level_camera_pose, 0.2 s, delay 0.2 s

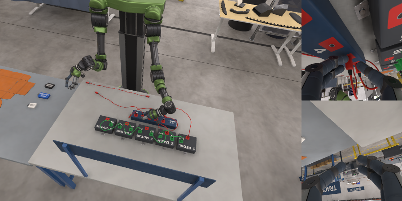R -526 987 893, -40 59 -71, 80 -15 -57, 23, tips 0 -21 145, 12 19 147, -12 19 147. L 38 1133 757, -60 74 31, -64 -20 -74, 19, tips 0 18 144, 12 -15 145, -12 -22 147. Base. Camera 1203, 6 78 63, 100 -8 0
R368747473460559429580485443023t500500500i500500500m500500500 L510783439440574531436480426019t500500500i500500500m500500500 B500500500

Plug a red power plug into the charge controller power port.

R370748475464563431584490446023 L512779441440574530436478426023t500502501i500496501m500502500
